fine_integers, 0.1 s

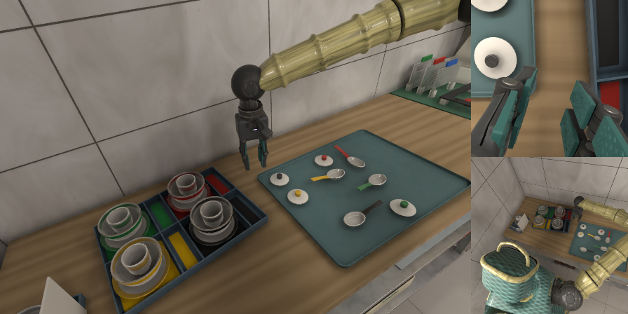R 757 -194 114, 1 1 -100, 46 89 1, 36. Base. Camera 299 162 559, 68 -43 -59, -60 -79 -11
75695,-19436,11351,7354,30479,158,3590,0,0,0

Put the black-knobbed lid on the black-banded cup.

73511,-23687,9499,6285,30730,112,3590,2,0,3
